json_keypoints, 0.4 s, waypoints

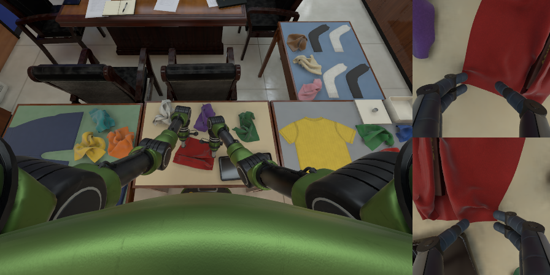R 396 -46 816, 0 0 -100, 100 -5 0, 41, tips 0 -30 145, 12 29 146, -12 29 146. L 456 131 815, 0 0 -100, -99 12 0, 48, tips 0 33 146, 12 -32 147, -12 -32 147. Base. Head 0 69. Camera 91 0 1808, 36 0 -93, 0 -100 0
{"right": {"points": [396.1, -45.6, 935.7, 365.1, -44.2, 815.8, 426.4, -47.0, 815.6], "thumb": [0.0, -29.5, 144.8], "index": [11.5, 29.1, 145.9], "middle": [-11.5, 28.7, 146.0]}, "left": {"points": [455.8, 130.5, 935.4, 421.9, 134.9, 815.5, 489.2, 126.9, 815.3], "thumb": [0.0, 32.9, 145.7], "index": [11.5, -31.9, 146.6], "middle": [-11.5, -32.1, 146.6]}, "base": [0.0, 0.0, 0.000], "head": [0.000, 1.198]}

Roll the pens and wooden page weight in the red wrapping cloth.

{"right": {"points": [395.6, -41.3, 916.7, 363.6, -40.8, 796.8, 426.9, -41.8, 796.6], "thumb": [0.0, -31.5, 145.0], "index": [11.5, 29.1, 146.0], "middle": [-11.5, 28.7, 146.1]}, "left": {"points": [457.9, 120.7, 915.9, 424.1, 124.2, 796.0, 491.2, 117.6, 795.9], "thumb": [0.0, 32.7, 145.7], "index": [11.5, -31.6, 146.5], "middle": [-11.5, -31.8, 146.6]}, "base": [0.5, 0.6, 0.000], "head": [0.006, 1.198]}
